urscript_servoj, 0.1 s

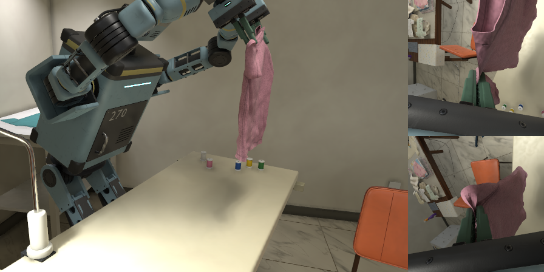R joints 144 26 -72 71 -99 99 -50, 620 -173 1312, 57 6 -82, -82 -6 -57, 4. L joints 135 7 -52 67 63 -109 -36, 600 54 1317, 58 -12 -81, -82 -8 -57, 3. Torso joints 412. Base. Camera 857 -1044 1303, -36 89 -27, 92 39 5
servoj([2.5114, 0.4456, -1.2643, 1.2305, -1.7208, 1.7292, -0.8770]) # right
rq_move(245) # right
servoj([2.3583, 0.1300, -0.9069, 1.1699, 1.1078, -1.9022, -0.6357]) # left
rq_move(249) # left
set_torso([0.412])
set_base([0.000, 0.000, 0.0000])

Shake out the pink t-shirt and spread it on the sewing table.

servoj([2.4994, 0.4394, -1.2708, 1.2415, -1.7276, 1.7228, -0.8543]) # right
rq_move(255) # right
servoj([2.3435, 0.1600, -0.9218, 1.2040, 1.1224, -1.8860, -0.6370]) # left
rq_move(255) # left
set_torso([0.414])
set_base([0.000, 0.000, -0.0001])
